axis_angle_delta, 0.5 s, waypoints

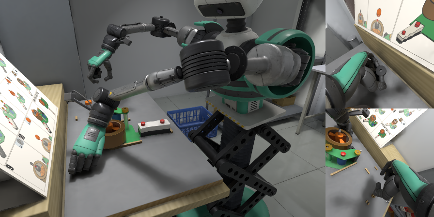R 518 -241 152, 1 0 -100, 92 39 1, 14, tips 17 26 106, 17 67 107, 7 44 74, -10 40 66, -21 39 60. L 649 95 15, 36 -13 -92, -34 -94 -1, 17, tips 17 -22 106, 18 -66 107, 7 -44 72, -10 -40 63, -21 -39 57. Base. Camera 587 643 440, -33 -84 -43, -93 36 -1

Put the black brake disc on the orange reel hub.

right position: 0.0 0.0 0.0; gripper: 1.4; thumb: 0.0 0.0 -0.1; index: 0.0 0.0 0.0; ring: 0.0 0.0 0.0; little: 0.0 0.0 0.0
left position: 0.0 0.0 3.4; rotation: 0.88 -0.16 0.44 0.1; gripper: 0.2; thumb: -0.1 -0.3 -0.1; index: 0.0 0.5 -0.2; middle: 0.0 0.0 -0.6; ring: 0.0 0.0 -0.5; little: 0.0 0.0 -0.4
base: 0.0 0.0 0.0
